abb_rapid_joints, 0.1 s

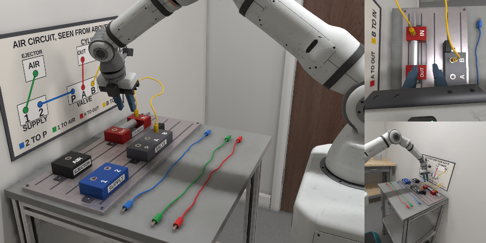R joints -1 48 75 -29 58 101, 722 -86 128, 4 -42 -91, -100 -9 0, 32. Torso joints 544. Base. Camera 110 782 495, 41 -84 -37, -90 -43 -1
MoveAbsJ [-0.6,48.3,75.0,-29.4,58.4,101.4], vmax, fine, tool0;
g_MoveTo 32.4;
Set_torso [543.7];
Set_base [0.0,0.0,0.0];

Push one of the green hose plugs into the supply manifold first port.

MoveAbsJ [-1.3,42.7,83.7,-18.9,54.6,97.2], vmax, fine, tool0;
Set_base [0.2,0.0,0.0];
